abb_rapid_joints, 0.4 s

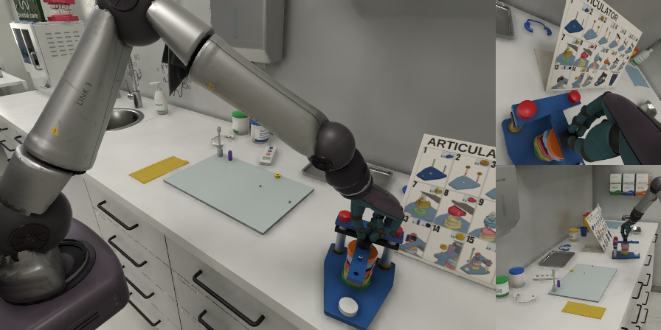R joints 15 37 -38 95 57 25 -46, 496 -377 147, 0 0 -100, 76 -65 0, 3, tips 15 37 125, 23 54 125, 6 57 125, -10 40 66, -21 39 59. Torso joints 680. Base. Camera -4 -484 549, 68 56 -48, 63 -77 -1
MoveAbsJ [15.1,37.2,-38.1,95.1,57.1,25.4,-45.7], vmax, fine, tool0;
g_MoveTo 3.3;
Set_thumb [15.4,37.4,124.6];
Set_index [23.2,54.3,125.2];
Set_middle [6.2,56.9,125.3];
Set_ring [-9.6,40.3,65.7];
Set_little [-21.3,39.0,59.5];
Set_torso [680.2];
Set_base [0.0,0.0,0.0];

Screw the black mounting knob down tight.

MoveAbsJ [-8.5,55.5,-68.8,92.3,49.1,34.6,8.1], vmax, fine, tool0;
g_MoveTo 4.0;
Set_thumb [16.5,39.7,123.6];
Set_index [24.5,61.0,126.1];
Set_middle [6.2,56.2,124.9];
Set_ring [-9.7,41.1,65.2];
Set_little [-21.0,39.0,59.8];
Set_base [0.0,0.1,0.0];
